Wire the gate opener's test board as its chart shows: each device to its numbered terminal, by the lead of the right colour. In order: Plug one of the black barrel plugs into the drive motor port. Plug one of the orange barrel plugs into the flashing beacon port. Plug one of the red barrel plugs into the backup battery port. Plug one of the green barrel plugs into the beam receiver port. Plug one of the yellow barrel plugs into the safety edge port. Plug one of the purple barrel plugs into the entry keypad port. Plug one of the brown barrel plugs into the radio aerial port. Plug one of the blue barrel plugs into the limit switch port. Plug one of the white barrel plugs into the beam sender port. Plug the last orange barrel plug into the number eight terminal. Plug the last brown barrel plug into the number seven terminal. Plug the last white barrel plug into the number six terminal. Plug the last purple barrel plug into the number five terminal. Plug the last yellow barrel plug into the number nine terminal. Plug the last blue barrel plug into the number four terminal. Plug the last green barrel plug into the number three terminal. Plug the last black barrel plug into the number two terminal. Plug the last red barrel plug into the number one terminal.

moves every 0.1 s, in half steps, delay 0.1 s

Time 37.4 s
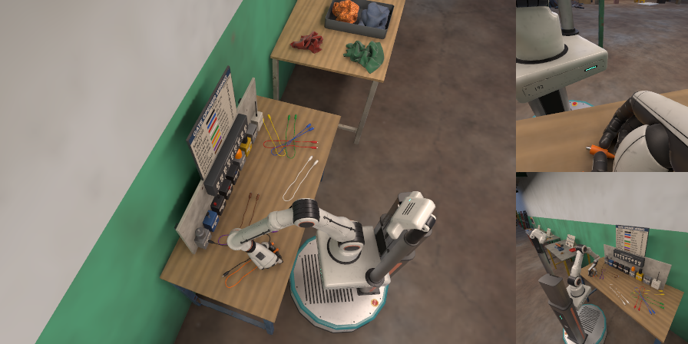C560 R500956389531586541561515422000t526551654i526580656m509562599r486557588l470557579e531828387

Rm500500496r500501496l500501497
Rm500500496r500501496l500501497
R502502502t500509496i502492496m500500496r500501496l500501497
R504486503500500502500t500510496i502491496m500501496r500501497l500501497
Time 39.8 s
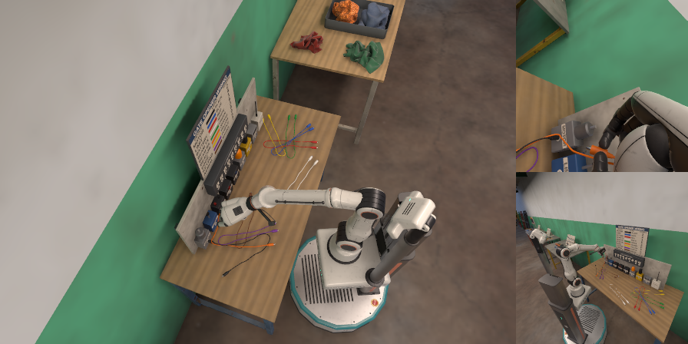C560 R444890409463588529413478456000t525552654i526580656m509564589r486561579l469560572e590809388

R489448526476554540500
R494446527476556540500
R499444526474556540500
R501440525471554541500
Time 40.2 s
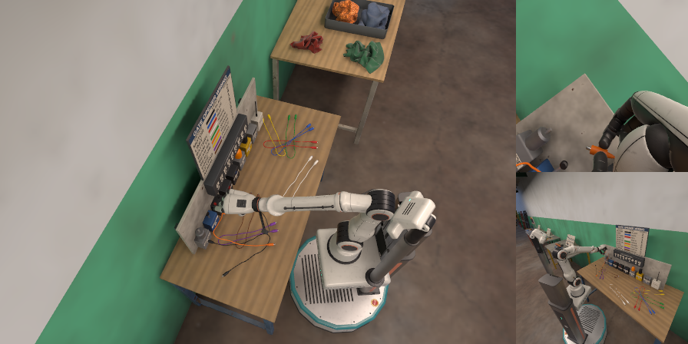C560 R442877416450581530415447500000t525552654i526580656m509564589r486561579l469560572e599810386

R503444525472554539500
R507444524472554539500
R509440524469556541500
R511442525467554540500
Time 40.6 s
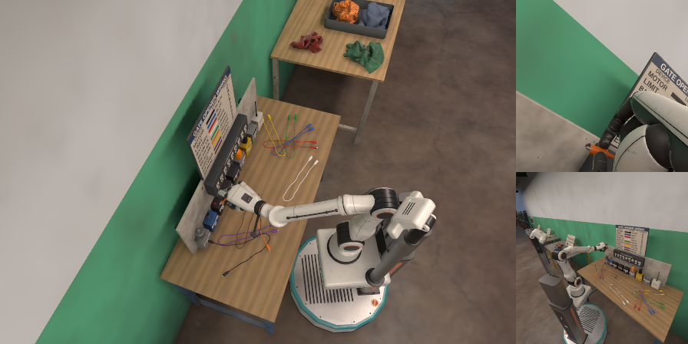C560 R443863422439571535445430545000t525552654i526580656m509564589r486561579l469560572e602811388

R513440525467554540500
R518442524470550539500
R522442523470550539500
R529440526467552540500
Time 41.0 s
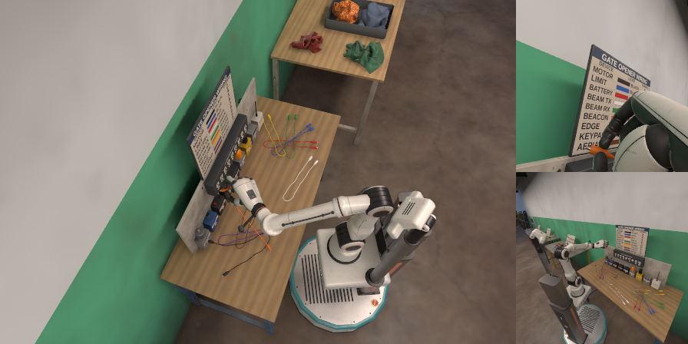C560 R447849428433560543491436576000t525552654i526580656m509564589r486561579l469560572e597810390

R536438532467552540500
R548438544468552538500
R560438557470552539500
R569442573479546533500
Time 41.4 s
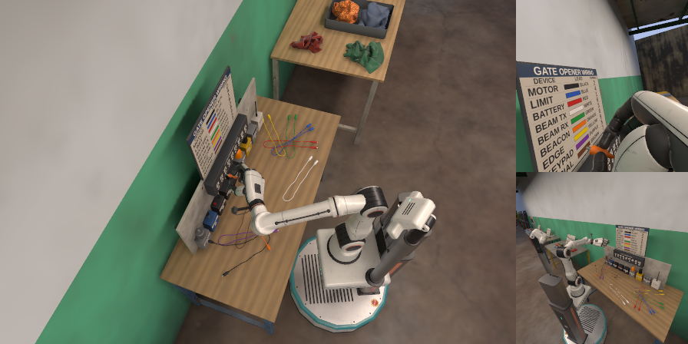C560 R457834437434552555540462584000t525552654i526580656m509564589r486561579l469560572e591809389

R576446587487538524500
R582446598494534519500
R582448602499532514500
R577450605502530511500
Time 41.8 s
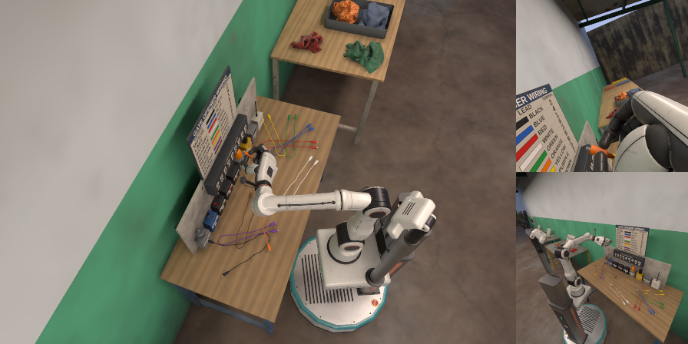C560 R475822457442546567567480572000t525552654i526580656m509564589r486561579l469560572e595810389

R572450606502532511500
R575444603504534513500
R581444596505532513500t502511495
R593442576505528513500
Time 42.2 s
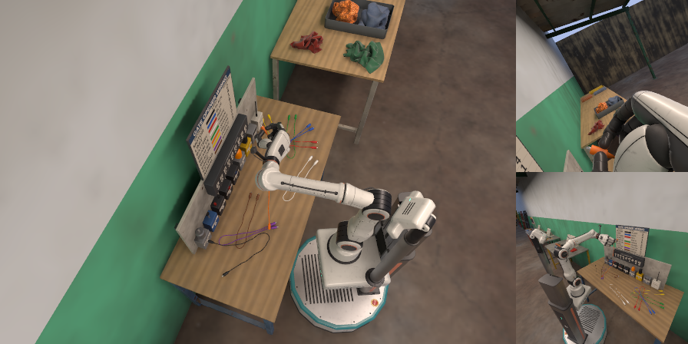C560 R493810480454540579583486555000t525552654i526580656m509564589r486561579l469560572e596810387

R608436560507526514500
R610432551507526516500
R596434552507526516500
R570440559508526512500
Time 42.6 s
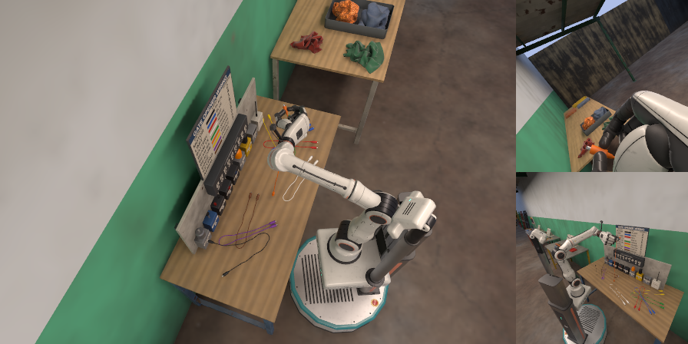C560 R517796494465532588592495538000t526552655i526580656m509564589r486561579l469560572e599810383

R544450564507526507500
R522466553505520505500
R509478538505512503500
R500490518504506501500
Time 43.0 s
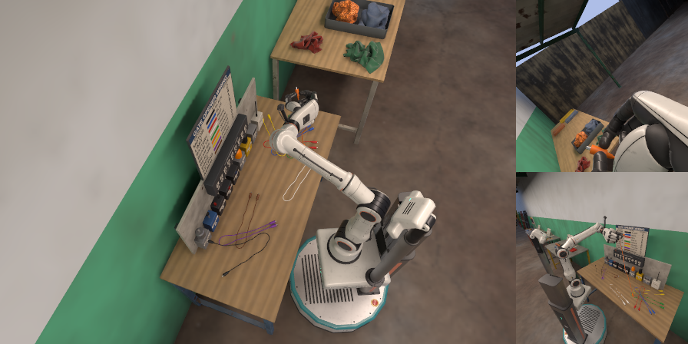C560 R527786506477527593597500524000t526552655i526580656m509564589r486561579l469560572e592809385

Rt502509496i502491496
Rt502508496i502492496
R500498498t501504498i501496498
hold
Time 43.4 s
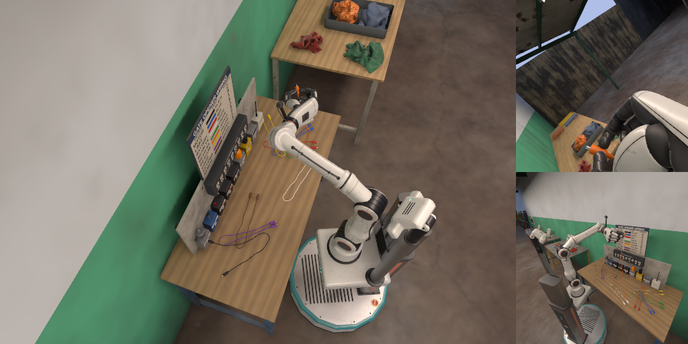C560 R527785508478526594597500522000t526552655i526580657m509564589r486561579l469560572e590809386

hold
hold
hold
hold
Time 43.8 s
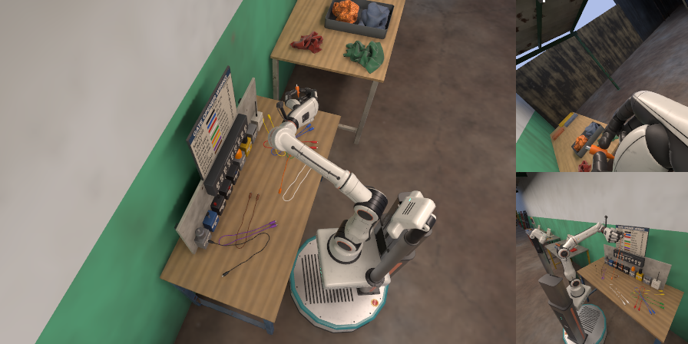C560 R527785508478526594597500522000t526551655i526580657m509564589r486561579l469560572e590809386

hold
hold
hold
hold
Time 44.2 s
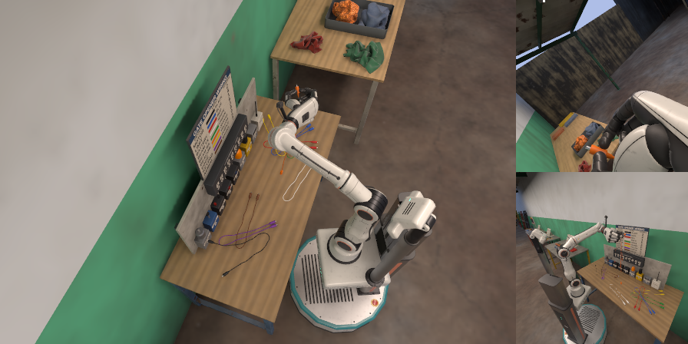C560 R527785508478526594597500522000t526551655i526580657m509564589r486561579l469560572e590809386

hold
R498498498
hold
R500500500
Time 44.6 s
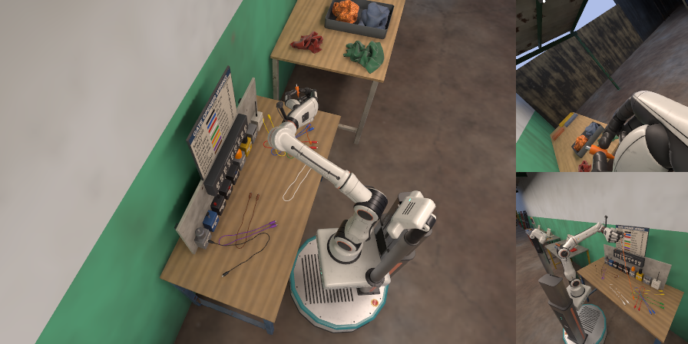C560 R527785507478526594597500522000t526551655i526580657m509564589r486561579l469560572e590809386

hold
hold
hold
hold
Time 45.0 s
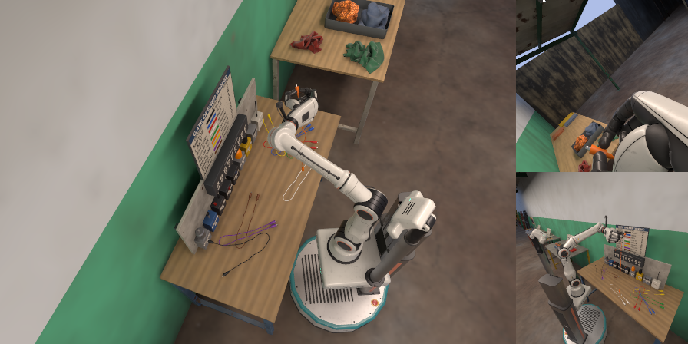C560 R527785508478526594597500522000t526551655i526580657m509564589r486561579l469560572e590809386

hold
hold
hold
hold
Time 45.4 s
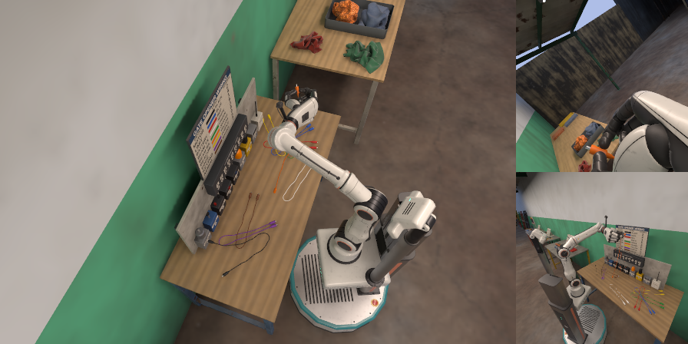C560 R527785508478526594597500522000t526551655i526580657m509564589r486561579l469560572e590809386

hold
hold
hold
hold
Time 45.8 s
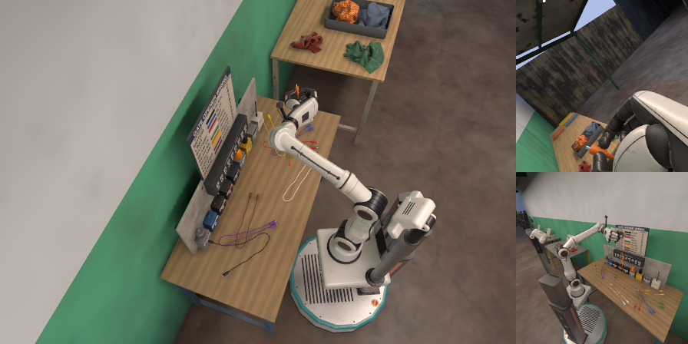C560 R527785508478526594597500522000t526551655i526580657m509564589r486561579l469560572e590809386

hold
hold
hold
hold
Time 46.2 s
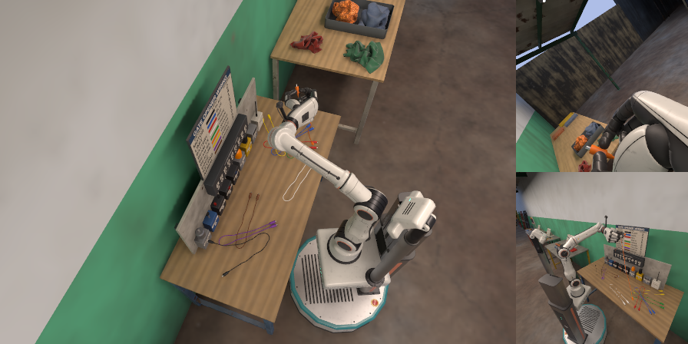C560 R527785508478526594597500522000t526551655i526580657m509564589r486561579l469560572e590809386

hold
hold
hold
hold
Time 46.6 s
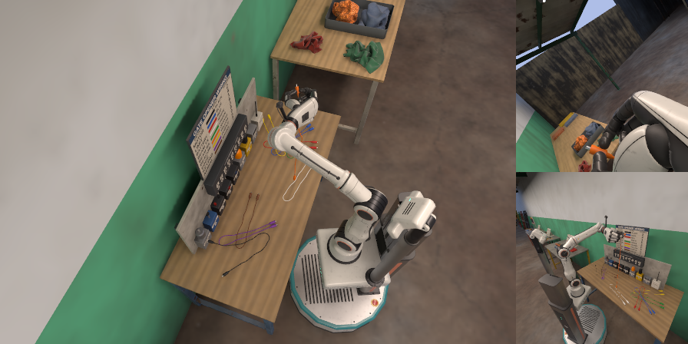C560 R527785508478526594597500522000t526551655i526580657m509564589r486561579l469560572e590809386

hold
hold
hold
hold
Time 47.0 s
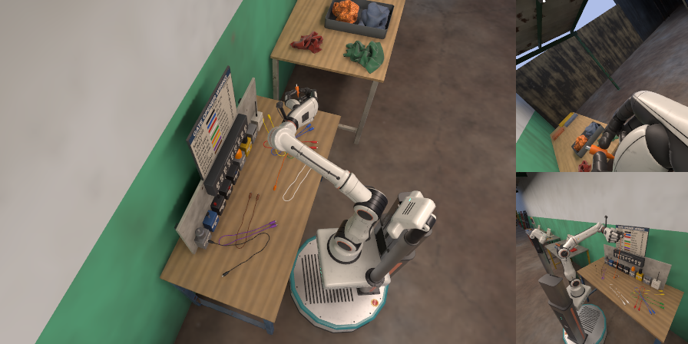C560 R527785508478526594597500522000t526551655i526580657m509564589r486561579l469560572e590809386

hold
hold
hold
hold
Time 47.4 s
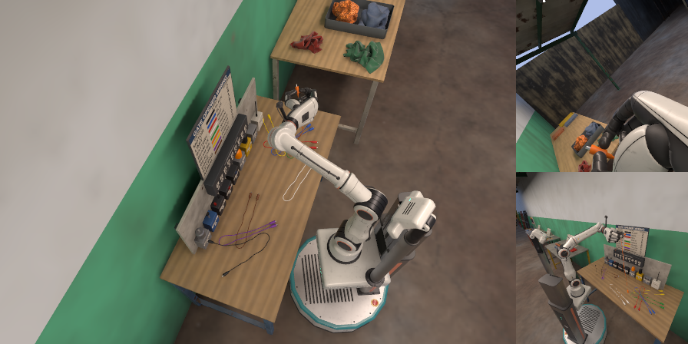C560 R527785508478526594597500522000t526551655i526580657m509564589r486561579l469560572e590809386

hold
hold
hold
hold
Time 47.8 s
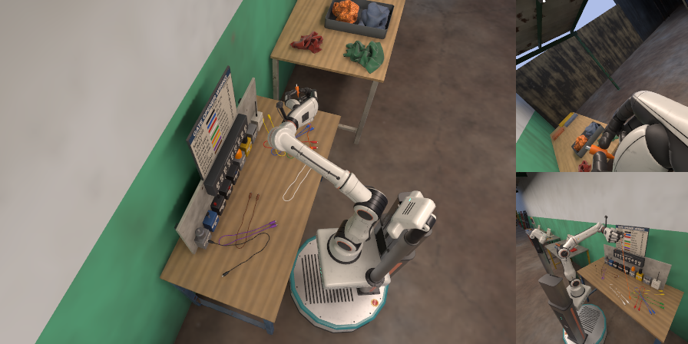C560 R527785508478526594597500522000t526551655i526580657m509564589r486561579l469560572e590809386

hold
hold
hold
hold
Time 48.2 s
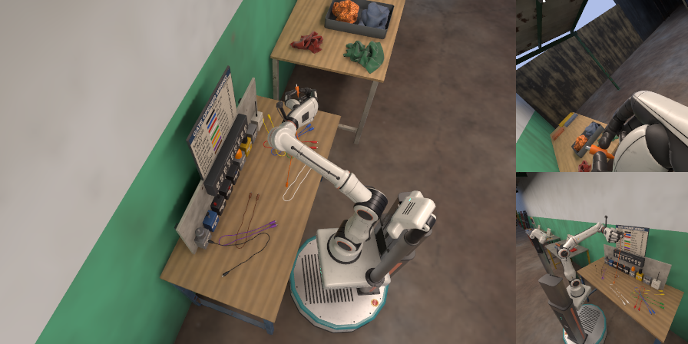C560 R527785508478526594597500522000t526551655i526580657m509564589r486561579l469560572e590809386

hold
hold
hold
hold
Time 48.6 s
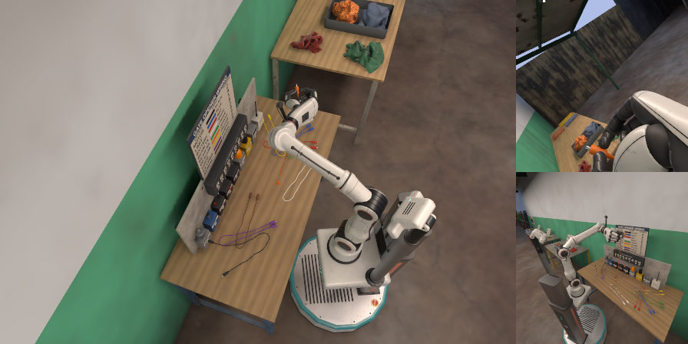C560 R527785508478526594597500522000t526551655i526580657m509564589r486561579l469560572e590809386

hold
hold
hold
hold
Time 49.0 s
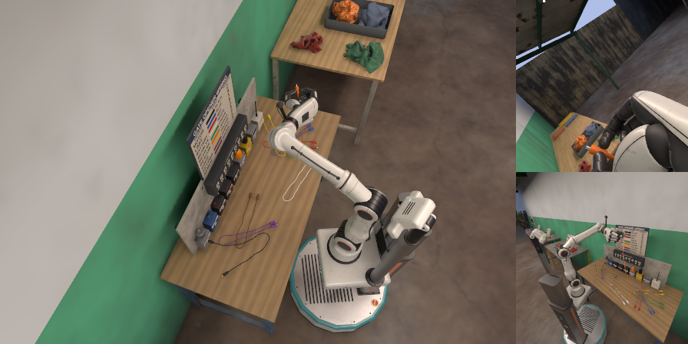C560 R527785508478526594597500522000t526551655i526580657m509564589r486561579l469560572e590809386

hold
hold
hold
hold
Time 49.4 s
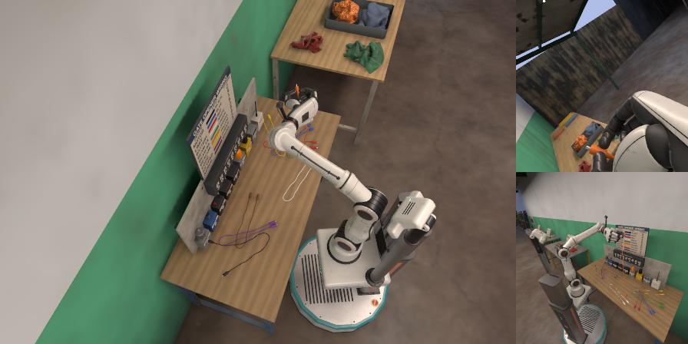C560 R527785508478526594597500522000t526551655i526580657m509564589r486561579l469560572e590809386

hold
hold
hold
hold
